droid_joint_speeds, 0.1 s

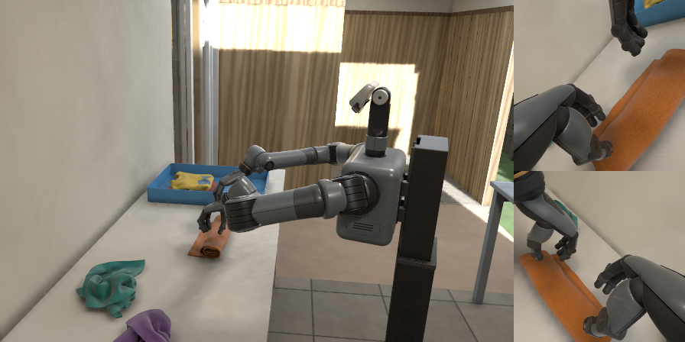R joints 49 66 -51 111 68 -48 22, 614 -135 939, 3 13 -99, 81 58 10, 49, tips 17 14 123, 27 79 124, 6 80 124, -16 80 121. L joints 70 45 -84 109 32 -72 89, 600 15 889, 8 3 -100, -100 4 -8, 34, tips 16 -22 123, 26 -72 125, 6 -72 125, -15 -72 121. Torso joints 623. Base. Camera -96 1387 1605, 34 -89 -30, -93 -37 3

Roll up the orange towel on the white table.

[-0.46, 0.01, 0.46, 0.06, -0.41, -0.14, 0.05, 0.48, 0.000, 0.000, 0.000, 0.000, 0.000, 0.000, 0.000, 0.000, 0.000, 0.000, 0.000, 0.000, -0.03, -0.02, -0.02, -0.03, -0.04, 0.03, 0.01, 0.65, 0.000, 0.000, 0.000, 0.000, 0.000, 0.000, 0.000, 0.000, 0.000, 0.000, 0.000, 0.000, 0.020, 0.000, 0.000, 0.00]
